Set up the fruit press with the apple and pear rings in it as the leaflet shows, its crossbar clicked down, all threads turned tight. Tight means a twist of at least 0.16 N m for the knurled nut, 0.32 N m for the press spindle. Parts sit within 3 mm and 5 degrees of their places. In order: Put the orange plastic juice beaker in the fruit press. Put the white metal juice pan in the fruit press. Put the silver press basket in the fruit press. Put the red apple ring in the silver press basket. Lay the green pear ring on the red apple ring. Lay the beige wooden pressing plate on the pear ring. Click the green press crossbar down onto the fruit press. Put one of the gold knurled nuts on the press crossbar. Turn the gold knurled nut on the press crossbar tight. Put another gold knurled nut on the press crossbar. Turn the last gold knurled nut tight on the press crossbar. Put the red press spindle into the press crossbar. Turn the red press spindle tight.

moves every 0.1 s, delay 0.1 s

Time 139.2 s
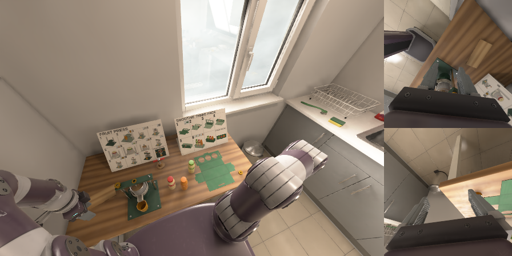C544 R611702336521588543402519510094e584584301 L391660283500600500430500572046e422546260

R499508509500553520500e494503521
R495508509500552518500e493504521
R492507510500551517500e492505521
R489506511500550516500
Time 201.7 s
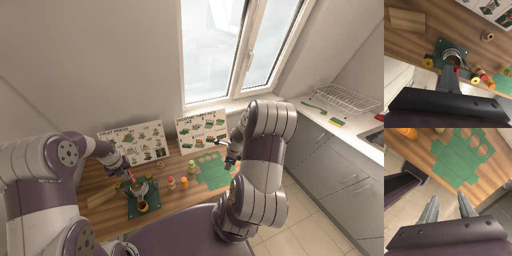C544 R552661339501600500540500592046e542546300 L417661324501600499585500552000e432551280

L534500508
L534500491
L528500477
L514500467
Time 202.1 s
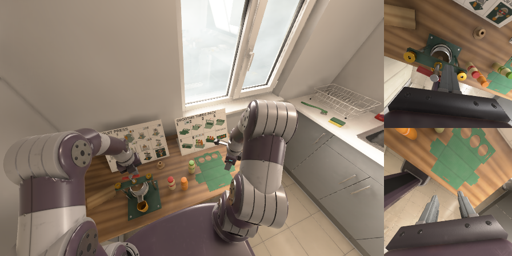C545 R552661339501600500540500592046e542546300 L429661325500600500586500552000e438551281

L499500463
L483500469
L474500478
L480500487
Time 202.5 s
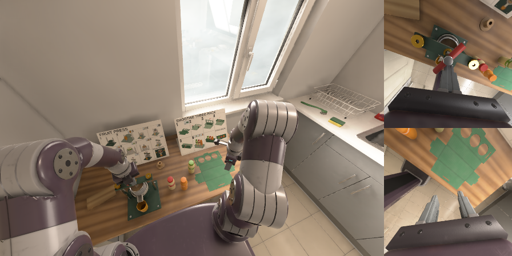C545 R552661339500600500540500592046e541546300 L427662313501600501586499552000e437548274

L491499495
hold
hold
hold
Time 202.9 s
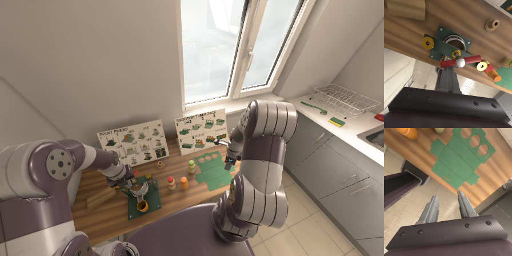C545 R552661339500600500540500592046e542546300 L424662311501600500585499552000e436548273

hold
L495500501
L492500503
L490500503
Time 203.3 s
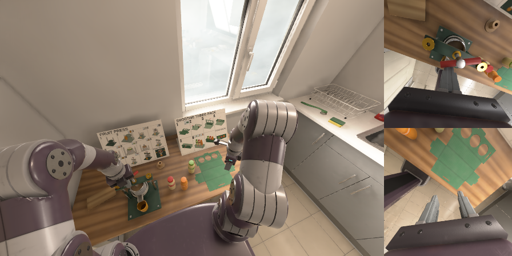C544 R552661339500600500540500592046e541546300 L422662312501600500586500552000e435548273

L490500503
L490500504
L491499506
L490499508
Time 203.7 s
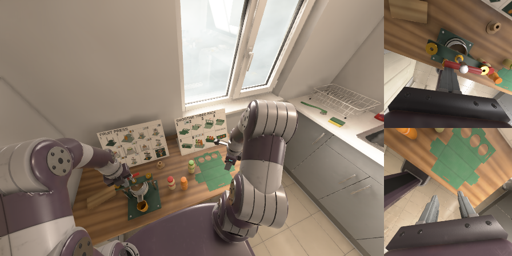C544 R551661340500600500540500592046e541546301 L419662313501600499586500552000e433549275

L490499510
hold
hold
hold
